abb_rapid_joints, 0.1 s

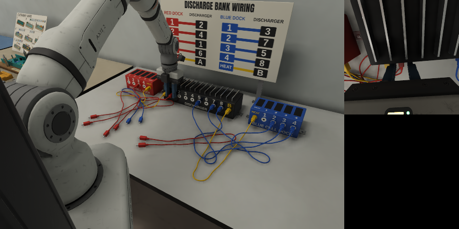R joints 32 58 80 0 42 13, 598 -338 811, 0 0 -100, -72 -70 0, 26. Torso joints 533. Base. Camera -309 -173 1316, 82 -15 -56, -21 -98 -4
MoveAbsJ [32.2,58.0,79.9,0.3,42.2,13.3], vmax, fine, tool0;
g_MoveTo 25.9;
Set_torso [532.9];
Set_base [0.0,0.0,0.0];

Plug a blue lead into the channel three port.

MoveAbsJ [32.2,57.8,79.9,0.3,42.4,13.3], vmax, fine, tool0;
Set_base [-0.2,0.0,0.0];
